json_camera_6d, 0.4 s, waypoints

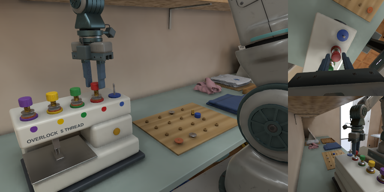R -146 -37 582, 1 94 33, 91 13 -40, 36. Base. Camera 418, -2 -94 -34
{"arm": {"position": [-0.146, -0.037, 0.582], "rotation": [0.415, -0.304, 0.858, 0.910, 0.125, -0.395], "gripper": 0.036}, "base": [0.000, 0.000, 0.000]}

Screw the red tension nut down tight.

{"arm": {"position": [-0.146, -0.037, 0.582], "rotation": [0.303, -0.322, 0.897, 0.953, 0.088, -0.290], "gripper": 0.036}, "base": [0.000, 0.000, 0.000]}
